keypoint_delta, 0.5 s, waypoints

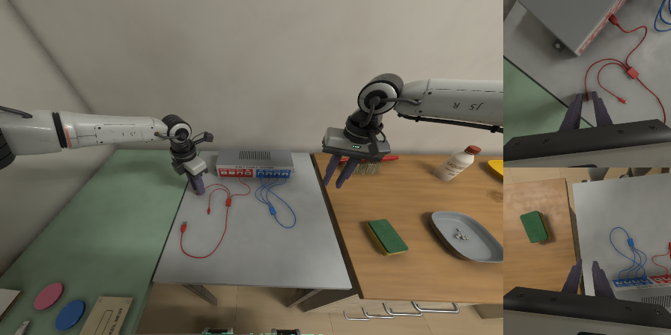R 242 389 319, 0 100 0, -96 0 27, 25. L -197 503 378, 0 100 0, 75 0 -66, 25. Base. Head 1 46. Camera 528, 0 72 70, 100 0 0

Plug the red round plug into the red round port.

R500500500 L500513500500501500500501500 B500500500
